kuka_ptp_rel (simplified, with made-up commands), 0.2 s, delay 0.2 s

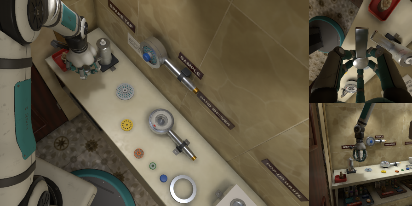R joints -20 45 105 0 30 66, 545 180 161, 1 0 -100, 69 -72 0, 38, tips 0 -26 146, 25 -8 146, 16 22 146, -16 22 147, -25 -9 146. Torso joints 855. Camera 140 -204 1073, 39 8 -92, 41 -91 10

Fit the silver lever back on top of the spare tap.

PTP_REL {A1 1.09, A2 3.98, A3 -10.01, A4 -0.21, A5 6.31, A6 -18.00}
GRIP(23.0)
SET_little({little_x 0.6, little_y 1.4, little_z -0.6})
